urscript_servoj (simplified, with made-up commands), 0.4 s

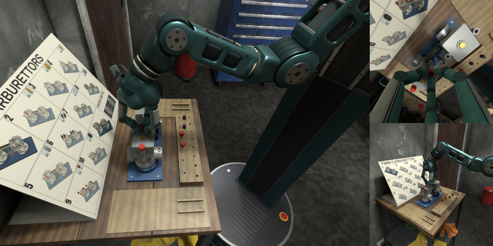R joints 37 19 91 8 -70 168, 466 -270 135, 0 -1 -100, -91 42 -1, 11, tips 0 -15 152, 13 8 153, -9 5 152. Torso joints 836. Base. Camera 657 40 520, -52 -46 -72, -72 69 8
servoj([0.6428, 0.3267, 1.5939, 0.1392, -1.2296, 2.9357])
rq_move(237)
set_thumb([0.000, -0.015, 0.152])
set_index([0.013, 0.008, 0.153])
set_middle([-0.009, 0.005, 0.152])
set_torso([0.836])
set_base([0.000, 0.000, 0.0000])

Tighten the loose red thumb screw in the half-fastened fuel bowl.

servoj([0.6455, 0.3282, 1.5880, 0.1415, -1.2274, 2.9286])
rq_move(232)
set_thumb([0.000, -0.016, 0.151])
set_index([0.014, 0.008, 0.153])
set_middle([-0.011, 0.006, 0.151])
set_base([0.000, 0.000, 0.0001])
